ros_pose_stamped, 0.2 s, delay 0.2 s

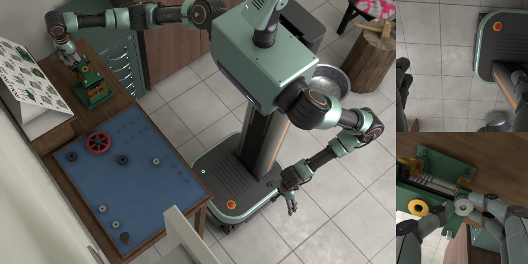R 478 -611 978, -1 1 -100, 42 -91 -1, 15, tips 0 -17 145, 12 16 145, -12 15 146. L 92 310 714, 0 0 -100, 0 -100 0, 126, tips 0 75 145, 12 -74 147, -12 -74 147. Base. Camera 757 542 2446, -30 -35 -89, -79 62 2
right_pose: {position: {x: 0.4782, y: -0.6108, z: 0.9777}, orientation: {x: -0.977, y: -0.213, z: 0.005, w: 0.004}}
right_gripper: {position: 0.0149}
right_thumb: {thumb_x: 0.0000, thumb_y: -0.0167, thumb_z: 0.1449}
right_index: {index_x: 0.0115, index_y: 0.0157, index_z: 0.1455}
right_middle: {middle_x: -0.0115, middle_y: 0.0147, middle_z: 0.1456}
left_pose: {position: {x: 0.0919, y: 0.3098, z: 0.7141}, orientation: {x: -1.000, y: 0.000, z: 0.001, w: 0.000}}
left_gripper: {position: 0.1261}
left_thumb: {thumb_x: 0.0000, thumb_y: 0.0751, thumb_z: 0.1454}
left_index: {index_x: 0.0115, index_y: -0.0741, index_z: 0.1465}
left_middle: {middle_x: -0.0115, middle_y: -0.0741, middle_z: 0.1465}
base: {forward: 0.0000, left: 0.0000, turn_left: 0.000}

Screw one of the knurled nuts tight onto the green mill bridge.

right_pose: {position: {x: 0.4789, y: -0.6121, z: 0.9783}, orientation: {x: -0.969, y: 0.249, z: 0.004, w: 0.001}}
right_gripper: {position: 0.0000}
right_thumb: {thumb_x: 0.0000, thumb_y: 0.0077, thumb_z: 0.1323}
right_index: {index_x: 0.0115, index_y: -0.0013, index_z: 0.1386}
right_middle: {middle_x: -0.0115, middle_y: -0.0034, middle_z: 0.1377}
left_pose: {position: {x: 0.0921, y: 0.3098, z: 0.7141}, orientation: {x: -1.000, y: 0.000, z: 0.001, w: 0.000}}
base: {forward: 0.0001, left: 0.0000, turn_left: 0.000}
